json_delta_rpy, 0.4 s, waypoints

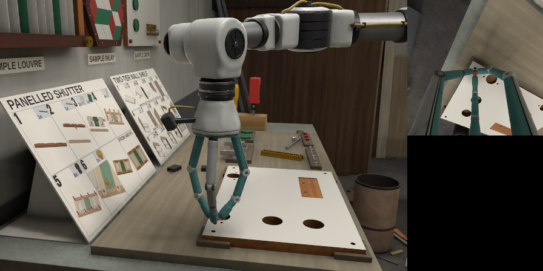R 689 -92 70, 0 0 -100, -45 -89 0, 10, tips 0 -11 199, 10 6 200, -10 6 200. Base. Camera 890 503 360, -28 -93 -23, -96 29 1

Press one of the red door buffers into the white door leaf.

{"arm": {"position": {"x": -1.7, "y": -0.6, "z": -0.5}, "rotation": {"roll": 0.0, "pitch": -0.1, "yaw": 0.0}, "grip": 0.00, "thumb": {"thumb_x": 0.0, "thumb_y": 3.8, "thumb_z": -1.2}, "index": {"index_x": -4.0, "index_y": -4.0, "index_z": -2.0}, "middle": {"middle_x": 5.6, "middle_y": -3.3, "middle_z": -2.0}}, "base": {"forward": -0.1, "left": 0.2, "turn_left": 0.0}}
